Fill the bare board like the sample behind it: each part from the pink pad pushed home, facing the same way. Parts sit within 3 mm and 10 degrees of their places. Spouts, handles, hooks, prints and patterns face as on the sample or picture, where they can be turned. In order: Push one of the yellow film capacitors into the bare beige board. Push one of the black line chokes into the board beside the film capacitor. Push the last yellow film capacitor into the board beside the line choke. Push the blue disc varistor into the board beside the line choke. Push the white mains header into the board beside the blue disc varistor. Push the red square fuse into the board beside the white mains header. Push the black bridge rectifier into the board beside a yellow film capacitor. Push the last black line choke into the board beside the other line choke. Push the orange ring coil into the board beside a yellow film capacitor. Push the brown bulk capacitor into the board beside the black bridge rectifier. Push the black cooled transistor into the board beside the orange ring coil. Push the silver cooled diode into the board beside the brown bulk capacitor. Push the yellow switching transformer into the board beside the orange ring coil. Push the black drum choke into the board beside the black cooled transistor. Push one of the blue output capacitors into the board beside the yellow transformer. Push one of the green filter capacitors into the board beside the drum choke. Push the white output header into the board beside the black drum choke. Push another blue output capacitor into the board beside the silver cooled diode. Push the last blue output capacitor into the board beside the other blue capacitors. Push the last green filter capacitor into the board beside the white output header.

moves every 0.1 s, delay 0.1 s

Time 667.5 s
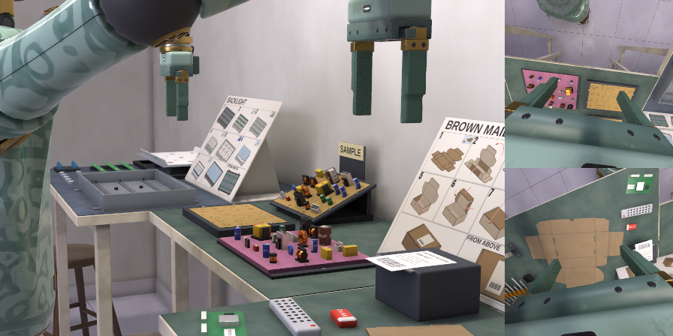C508 R532515455499600499472500596110e473483421 L458528627501600500472501596110e393481658

hold
B501501500
B505504500
L500500500 B509507500
R501500502 B514511500
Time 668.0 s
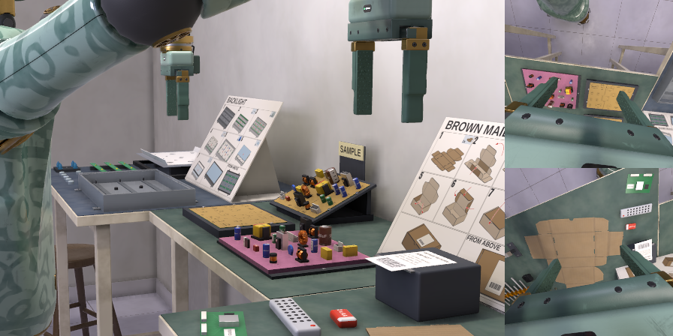C508 R533515456499600500472500596110e474483421 L459527627501600500472501596110e394481658

B518514500
B521517500
B523518500
B525519500
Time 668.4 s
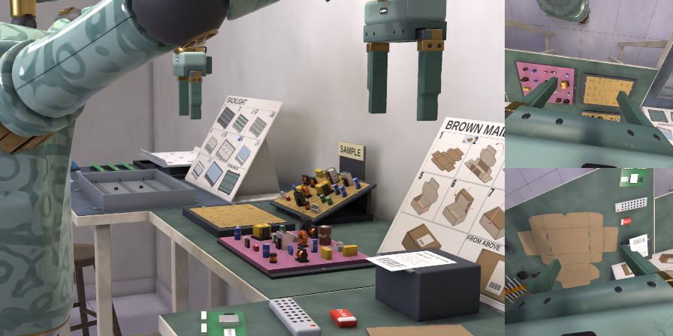C508 R539515464499600499472500596110e479483429 L465528636501600500472501596110e399481666

B525520500
B525520500
B523519500
B521517500
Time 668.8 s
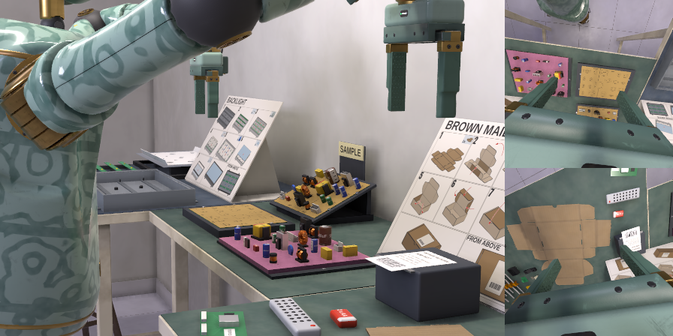C508 R547515475499600499472500596110e487483440 L473528647501600499472501596110e407481677

B519514500
B516511500
B511509500
B506505500
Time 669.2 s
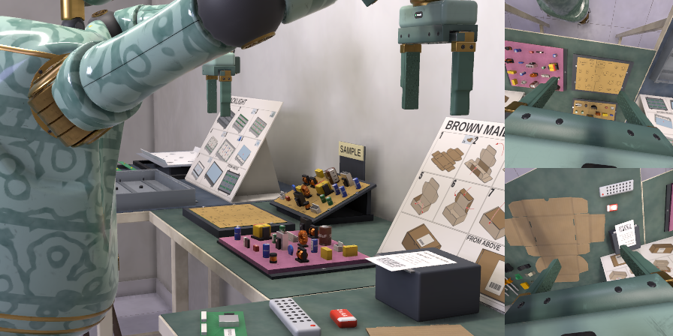C508 R553515483499600499472500596110e493483449 L479528655500600499472501596110e413481686

hold
R498499498
hold
hold
